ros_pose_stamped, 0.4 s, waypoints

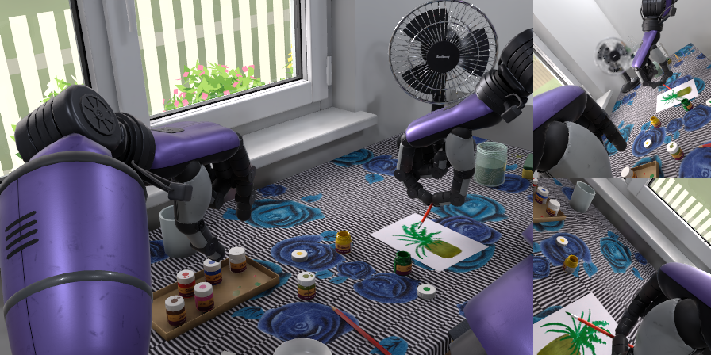R 667 -197 59, 1 -1 -100, 96 28 1, 0, tips 29 70 196, 32 92 198, 11 78 113, -18 74 100, -38 72 91. L 701 278 173, 12 -32 -94, -32 89 -34, 34, tips 26 -40 218, 27 -125 219, 11 -76 130, -17 -71 116, -37 -68 104. Camera 19 740 610, 72 -57 -40, -64 -77 -5
right_pose: {position: {x: 0.6666, y: -0.1974, z: 0.0589}, orientation: {x: 0.602, y: 0.799, z: 0.001, w: 0.008}}
right_gripper: {position: 0.0000}
right_thumb: {thumb_x: 0.0294, thumb_y: 0.0703, thumb_z: 0.1962}
right_index: {index_x: 0.0321, index_y: 0.0925, index_z: 0.1985}
right_middle: {middle_x: 0.0115, middle_y: 0.0781, middle_z: 0.1127}
right_ring: {ring_x: -0.0180, ring_y: 0.0736, ring_z: 0.1003}
right_little: {little_x: -0.0384, little_y: 0.0723, little_z: 0.0910}
left_pose: {position: {x: 0.7010, y: 0.2785, z: 0.1731}, orientation: {x: -0.170, y: 0.970, z: -0.169, w: 0.031}}
left_gripper: {position: 0.0339}
left_thumb: {thumb_x: 0.0263, thumb_y: -0.0401, thumb_z: 0.2175}
left_index: {index_x: 0.0267, index_y: -0.1246, index_z: 0.2191}
left_middle: {middle_x: 0.0112, middle_y: -0.0758, middle_z: 0.1297}
left_ring: {ring_x: -0.0170, ring_y: -0.0706, ring_z: 0.1160}
left_little: {little_x: -0.0372, little_y: -0.0684, little_z: 0.1042}

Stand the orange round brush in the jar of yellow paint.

right_pose: {position: {x: 0.6857, y: -0.1630, z: 0.0953}, orientation: {x: 0.543, y: 0.831, z: -0.019, w: 0.120}}
right_thumb: {thumb_x: 0.0302, thumb_y: 0.0760, thumb_z: 0.1939}
right_index: {index_x: 0.0330, index_y: 0.0870, index_z: 0.1958}
right_middle: {middle_x: 0.0114, middle_y: 0.0781, middle_z: 0.1126}
right_ring: {ring_x: -0.0184, ring_y: 0.0740, ring_z: 0.0997}
right_little: {little_x: -0.0369, little_y: 0.0713, little_z: 0.0916}
left_pose: {position: {x: 0.7009, y: 0.2791, z: 0.1725}, orientation: {x: -0.170, y: 0.971, z: -0.166, w: 0.029}}
left_gripper: {position: 0.0337}
left_thumb: {thumb_x: 0.0265, thumb_y: -0.0399, thumb_z: 0.2175}
left_index: {index_x: 0.0263, index_y: -0.1247, index_z: 0.2191}
left_middle: {middle_x: 0.0110, middle_y: -0.0761, middle_z: 0.1287}
left_ring: {ring_x: -0.0171, ring_y: -0.0707, ring_z: 0.1161}
left_little: {little_x: -0.0375, little_y: -0.0691, little_z: 0.1040}
